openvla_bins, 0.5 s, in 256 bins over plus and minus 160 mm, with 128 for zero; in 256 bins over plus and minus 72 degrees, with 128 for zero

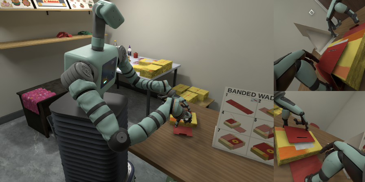R 251 178 942, 2 77 63, 94 -23 25, 48, tips 13 -2 104, 13 81 104, 5 36 62. L 291 125 1093, 32 94 13, -70 14 70, 46, tips 11 0 104, 12 -81 104, 5 -37 62. Base. Camera 602, 1 -91 -42

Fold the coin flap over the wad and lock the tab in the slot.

130 119 132 135 156 149 154 128 128 128 128 128 128 128 128 128 128 128 128 128 128 128 144 128 128 129 128 127 129 128 128 128 128 128 128
